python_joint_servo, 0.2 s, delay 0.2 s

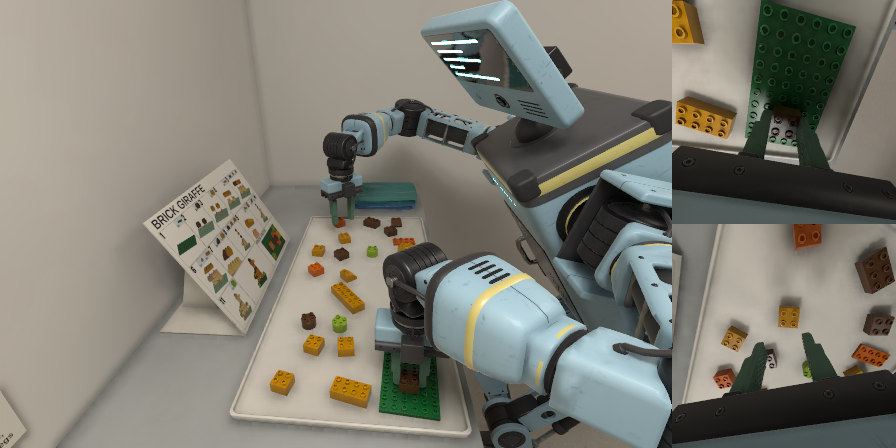R joints 139 32 -105 92 -76 83 -71, 555 -162 94, 0 0 -100, -78 -63 0, 44. L joints 136 76 -105 130 91 -86 -41, 393 339 41, 0 -1 -100, -100 8 0, 30. Torso joints 321. Base. Camera 441 766 531, 13 -89 -44, -99 -12 -5
right.servo_j([2.429, 0.558, -1.834, 1.608, -1.334, 1.457, -1.247])
right.gripper.move(0.044)
left.servo_j([2.367, 1.327, -1.837, 2.261, 1.591, -1.496, -0.721])
left.gripper.move(0.030)
torso.move(0.321)
base.move(0.000, 0.000, 0.000)

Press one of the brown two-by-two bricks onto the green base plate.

right.servo_j([2.428, 0.556, -1.834, 1.605, -1.334, 1.458, -1.248])
left.servo_j([2.341, 1.325, -1.847, 2.257, 1.564, -1.472, -0.721])
left.gripper.move(0.020)
